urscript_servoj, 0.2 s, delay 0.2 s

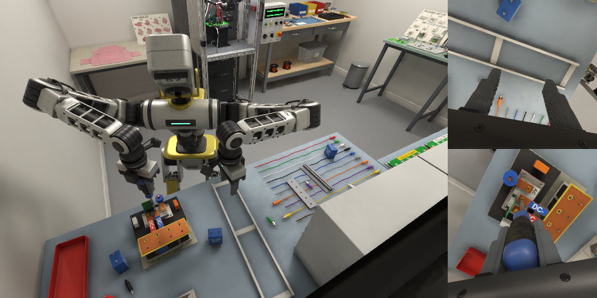R joints 138 27 -119 109 -50 77 85, 370 -91 229, 0 -1 -100, 32 95 -1, 29. L joints 123 48 -100 113 -64 96 2, 371 179 239, 0 0 -100, -89 -46 0, 55. Torso joints 392. Base. Camera 797 152 807, -72 2 -69, 2 100 0
servoj([2.4105, 0.4692, -2.0695, 1.8947, -0.8811, 1.3396, 1.4776]) # right
rq_move(188) # right
servoj([2.1505, 0.8344, -1.7370, 1.9682, -1.1113, 1.6689, 0.0284]) # left
rq_move(128) # left
set_torso([0.392])
set_base([0.000, 0.000, 0.0000])

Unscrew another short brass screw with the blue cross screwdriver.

servoj([2.2686, 0.5270, -1.9043, 1.9043, -0.9960, 1.4391, 0.6013]) # right
rq_move(254) # right
servoj([2.1497, 0.8348, -1.7374, 1.9686, -1.1119, 1.6683, 0.0285]) # left
set_base([0.000, 0.000, 0.0002])
